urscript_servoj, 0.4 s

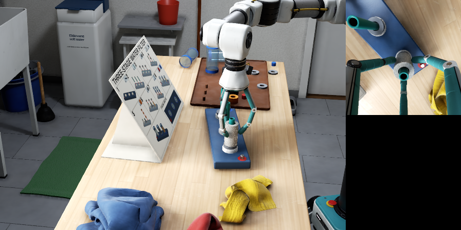R joints 101 -6 -93 47 -84 91 131, 613 177 918, -1 0 -100, -21 98 0, 39, tips 0 -25 199, 22 14 199, -22 14 200. Torso joints 281. Base. Camera 1021 1439 1642, -16 -88 -46, -98 18 0
servoj([1.7586, -0.1115, -1.6206, 0.8222, -1.4640, 1.5958, 2.2936])
rq_move(199)
set_thumb([0.000, -0.025, 0.199])
set_index([0.022, 0.014, 0.199])
set_middle([-0.022, 0.014, 0.200])
set_torso([0.281])
set_base([0.000, 0.000, 0.0000])

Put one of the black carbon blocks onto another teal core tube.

servoj([1.8295, -0.1012, -1.5868, 0.8221, -1.4312, 1.6637, 2.2892])
rq_move(179)
set_thumb([0.000, -0.032, 0.199])
set_index([0.028, 0.017, 0.199])
set_middle([-0.029, 0.017, 0.200])
set_base([0.000, 0.000, 0.0001])
